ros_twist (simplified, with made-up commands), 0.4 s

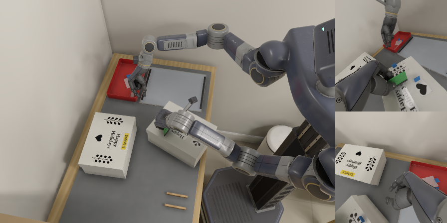R 542 -403 168, -16 65 -74, 82 -32 -46, 8, tips 15 31 125, 15 63 126, 7 43 74, -10 40 66, -22 40 59. L 443 -222 174, -23 -14 -96, -66 75 5, 1, tips 15 -39 124, 21 -55 125, 4 -55 125, -12 -54 121, -27 -52 109. Base. Camera 587 380 1209, -12 -53 -84, -98 21 1

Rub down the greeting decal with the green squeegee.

right_twist: {linear: {x: 0.000, y: 0.000, z: 0.000}, angular: {x: 0.00, y: 0.00, z: 0.00}}
right_gripper: {position: 0.008}
right_thumb: {thumb_x: 0.000, thumb_y: 0.000, thumb_z: 0.000}
right_index: {index_x: 0.000, index_y: 0.000, index_z: 0.000}
right_middle: {middle_x: 0.000, middle_y: 0.000, middle_z: 0.000}
right_ring: {ring_x: 0.000, ring_y: 0.000, ring_z: 0.000}
right_little: {little_x: 0.000, little_y: 0.000, little_z: 0.000}
left_twist: {linear: {x: -0.007, y: 0.005, z: -0.009}, angular: {x: 0.00, y: 0.00, z: 0.00}}
left_gripper: {position: 0.000}
left_thumb: {thumb_x: 0.000, thumb_y: 0.000, thumb_z: 0.000}
left_index: {index_x: 0.000, index_y: 0.000, index_z: 0.000}
left_middle: {middle_x: 0.000, middle_y: 0.000, middle_z: 0.000}
left_ring: {ring_x: 0.000, ring_y: 0.000, ring_z: 0.000}
left_little: {little_x: 0.001, little_y: -0.002, little_z: 0.000}
cmd_vel: {linear: {x: 0.000, y: 0.000}, angular: {z: 0.000}}
